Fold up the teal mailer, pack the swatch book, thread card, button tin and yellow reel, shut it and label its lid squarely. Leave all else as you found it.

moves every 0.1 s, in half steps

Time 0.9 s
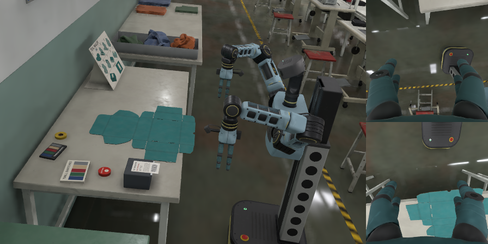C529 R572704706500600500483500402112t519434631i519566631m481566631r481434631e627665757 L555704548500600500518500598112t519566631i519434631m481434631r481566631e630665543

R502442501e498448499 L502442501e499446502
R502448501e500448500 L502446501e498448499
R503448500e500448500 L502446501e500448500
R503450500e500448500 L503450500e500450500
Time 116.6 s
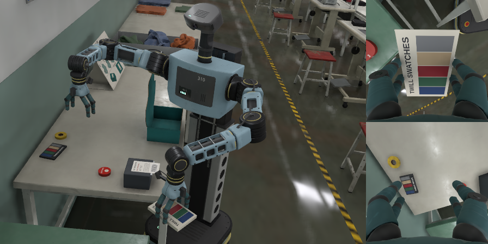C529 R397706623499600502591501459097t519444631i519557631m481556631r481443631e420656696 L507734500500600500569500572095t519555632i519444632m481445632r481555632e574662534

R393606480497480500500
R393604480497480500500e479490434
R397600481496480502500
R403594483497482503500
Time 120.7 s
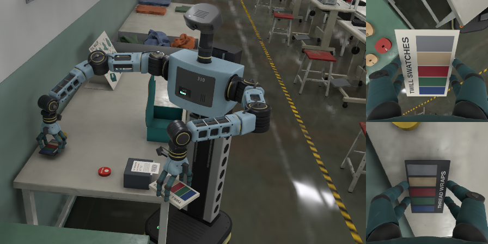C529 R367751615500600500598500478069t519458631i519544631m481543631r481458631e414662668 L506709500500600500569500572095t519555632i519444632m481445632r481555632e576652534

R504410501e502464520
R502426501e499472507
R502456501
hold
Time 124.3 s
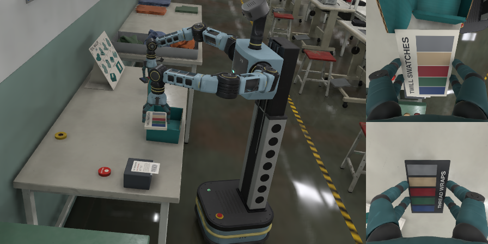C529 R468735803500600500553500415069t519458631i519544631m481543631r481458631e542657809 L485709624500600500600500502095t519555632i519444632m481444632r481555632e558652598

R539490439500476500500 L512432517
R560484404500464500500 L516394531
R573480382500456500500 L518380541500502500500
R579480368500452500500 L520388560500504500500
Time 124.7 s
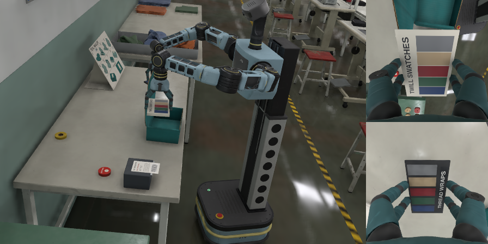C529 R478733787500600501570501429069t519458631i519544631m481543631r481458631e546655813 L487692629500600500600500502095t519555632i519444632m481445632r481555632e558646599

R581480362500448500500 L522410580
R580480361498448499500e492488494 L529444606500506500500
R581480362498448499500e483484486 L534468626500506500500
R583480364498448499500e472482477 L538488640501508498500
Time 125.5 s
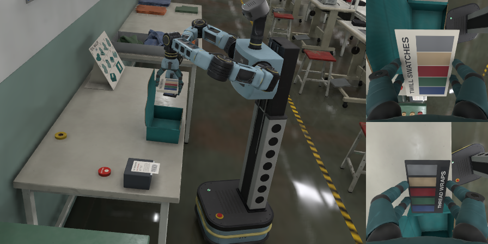C529 R505726741499600501598501482069t519458631i519544631m481543631r481458631e539650807 L498686671500600499600500494095t519555632i519444632m481444632r481555632e550639614

R550488417497470497500 L521596569503504500500e478532531
R530494450497482497500 L515624545
R516496477 L512640533
L509644523
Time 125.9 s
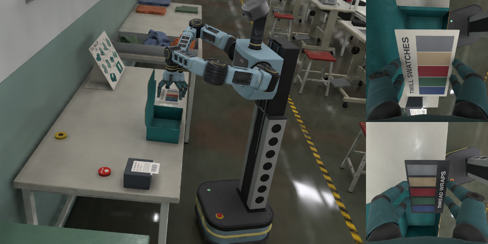C529 R509725732500600500600500493069t519458631i519544631m481543631r481458631e535649801 L500707680500600500600500493095t519555632i519444632m481444632r481555632e547646619

R504498498 L509638520
L509616515
L507588511
L505552504
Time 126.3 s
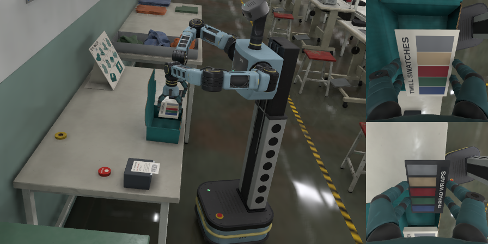C529 R510725732500600500600500493069t519458631i519544631m481543631r481458631e535649802 L501726683500600500600500493095t519555632i519444632m481444632r481555632e545656621

hold
hold
L504500498500502500500
hold
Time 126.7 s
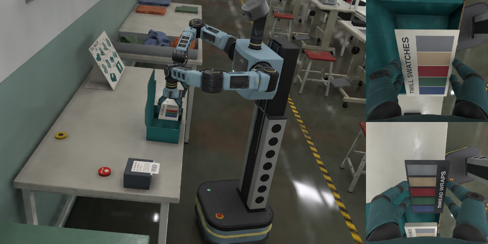C529 R510725732500600500600500492069t519458631i519544631m481543631r481458631e535649802 L501728683500600500600500492095t519555632i519444632m481444632r481555632e544658621

hold
L492526501
L483554502500502500500
L480588502
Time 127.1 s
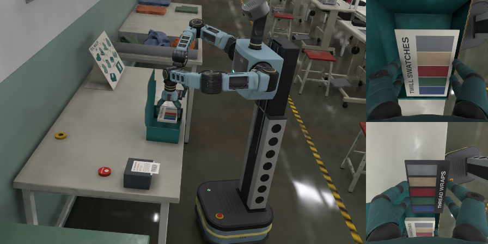C529 R510725732500600500600500492069t519458631i519544631m481543631r481458631e535649802 L499734683501600500600499491095t519555632i519444632m481444632r481555632e544660623

L482604500
L490602500500502503500
L497588500
L501562498
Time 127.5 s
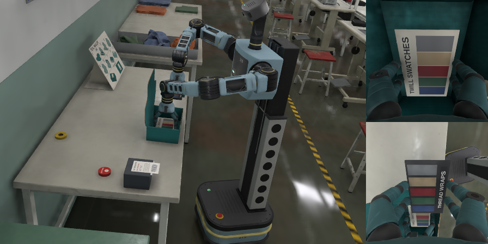C529 R509726732500600500600500492069t519458631i519544631m481543631r481458631e535649802 L497750684501600500600499490095t519555632i519444632m481444632r481555632e543669628

L503542500t500488502i500516502m500516502r500485502
L503520497t500496501i500505501m500505501r500495501
Lt500501500i500499500m500499500r500501500
Lt500503500i500497500m500497500r500503500
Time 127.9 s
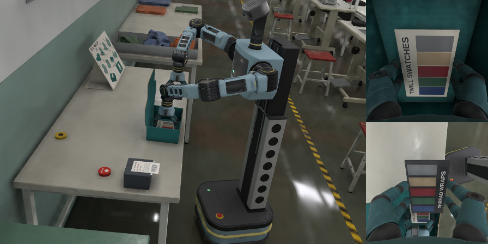C529 R510725732500600500600500492069t519458631i519544631m481543631r481458631e535649802 L497755684500600500600500490098t519556632i519443632m481443632r481557632e544672629

Lt500504500i500496500m500497500r500504500
hold
Lt500503500i500499500r500501500
L503498500m500499500
hold
Lt500501500i500499500m500499500r500501500
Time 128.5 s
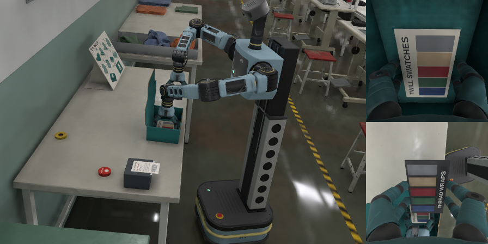C529 R510725732500600500600500492069t519458631i519544631m481543631r481458631e535649802 L497755684500600500600500490106t519561632i519440632m481439632r481560632e544672629

L501494498m500498499r500502499
L501466498i500498499
L504432498r500502499
L510394498m500499500
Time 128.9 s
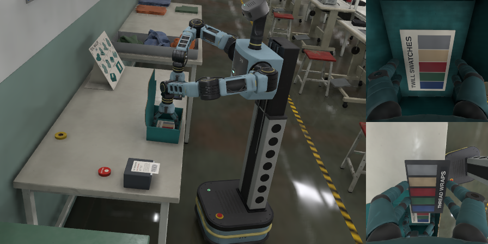C529 R510726732500600500600500492069t519458631i519544631m481543631r481458631e535649802 L497748683499600500600501490108t519562631i519438631m481438631r481562631e543670627

R501498493 L518372494t500495500i500505500m500506500r500495500
R497500466 L526376477t500489500i500512500m500512500r500488500e508430455
R490502430 L532394454t500489500i500512500m500512500
R483504391502502501500 L525432412t500490500i500511500m500511500r500489500
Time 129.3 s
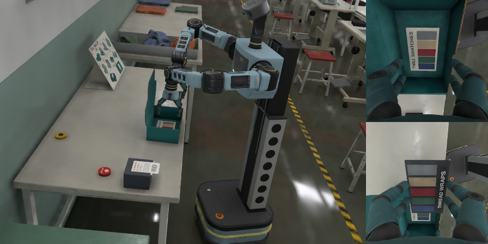C529 R508726726500600500600500492069t519458631i519544631m481543631r481458631e531648797 L501728679499600500600501490087t519551632i519449631m481448631r481551631e545658619

R478506363 L511468375t500490500i500511500m500511500r500489500
R473506346e443504358 L502490352t500500499i500502500m500502500r500499500
R474506342e455512352 L497498345t500495500i500509500m500509500r500491500
R475512348e469520354 L499500349t500496500i500504500m500504500r500496500
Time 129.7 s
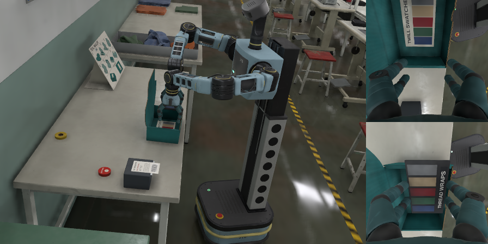C529 R503727700501600501600500492069t519458631i519544631m481543631r481458631e521648773 L501726654499600501600501490073t519546631i519456631m481456631r481544632e554656602

R475522363497502503500e482532364 L498498359t500495500m500504500
R473558403e492544393 L500498383t500499500i500502500m500502500
R472592446 L498498413t500494499i500511499m500512499r500489499
R477608481 L499500450t500500499i500500499m500501500r500500499
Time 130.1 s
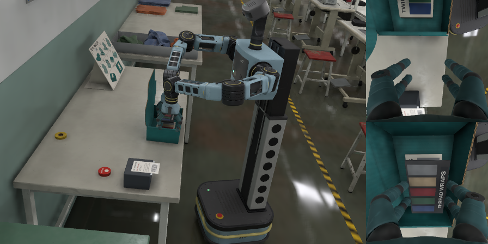C529 R498739683500600501600500491069t519458631i519544631m481543631r481458631e519655753 L501726634499600501600501490061t519540631i519463631m481463631r481538631e563656592

R486602499 L499500479t500494499i500507499m500507499r500493499
R495576503 Lt500502500i500495500m500495500r500504500
R499550504499500502500t500511500i500482499m500483500r500515499
R503524503t500504500i500494500m500494500r500505500 L503498503
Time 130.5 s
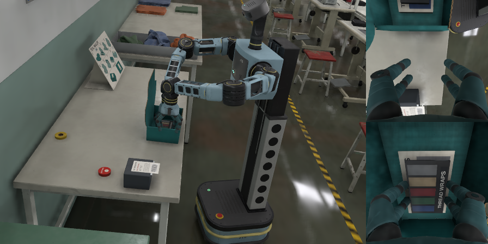C529 R497751683500600500600500491070t519458631i519544631m481543631r481457631e519664749 L501726633500600500600500490064t519541631i519460631m481461631r481539631e564656591

Rt500499500i500501500m500501500r500499500
Rt500497500i500503500m500503500r500497500 Li500499500
Rt500495500i500505500m500505500r500495500
Rt500492500i500507500m500507500r500493500
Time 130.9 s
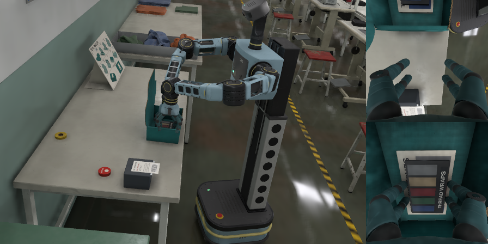C529 R497752683500600500600500491078t519454631i519548631m481547631r481454631e519664749 L501726633500600500600500490066t519541631i519459631m481460631r481540631e564656591

Rt500494500i500504500m500504500r500495500
Rt500497500i500501500
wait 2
R500494503
R500466503
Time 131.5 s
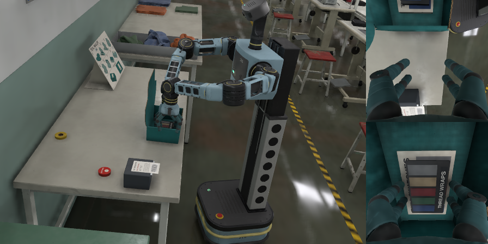C529 R497751683500600500600500491085t519449631i519550631m481550631r481450631e519664749 L501726633500600500600500490066t519541631i519459631m481460631r481540631e564656591

R503432503
R513394500
R525376505500502500500t500505500i500495500m500496500r500504500
R540388527500508500500
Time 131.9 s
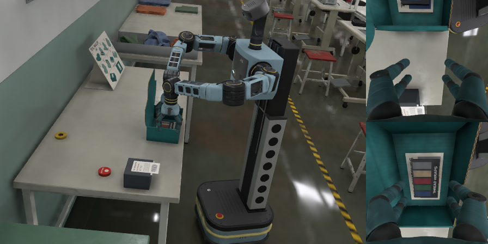C529 R499737683499600500600501490083t519450631i519549631m481550631r481450631e519656753 L501726633500600500600500490066t519541631i519459631m481460631r481540631e564656591

R547414559500518500500t500505500m500496500r500504500
R548450599500530497500t500505500i500495500m500496500r500504500
R546478628500540497500m500496500r500504500
R543494646500544497500t500502500e534476636
